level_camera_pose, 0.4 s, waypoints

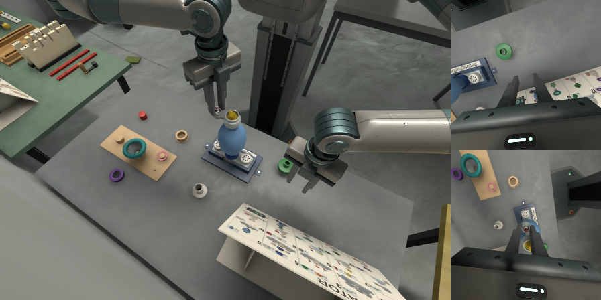R -35 461 418, 0 100 1, 81 0 58, 22. L 198 592 241, 0 100 0, 78 0 -63, 39. Base. Camera 713, -2 86 52, 100 2 0
R491615355500600501581500558022 L550648310500600500578500437039 B500500500

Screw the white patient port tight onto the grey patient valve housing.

R488609356500600501580500560022 L536649311500600500579500438039
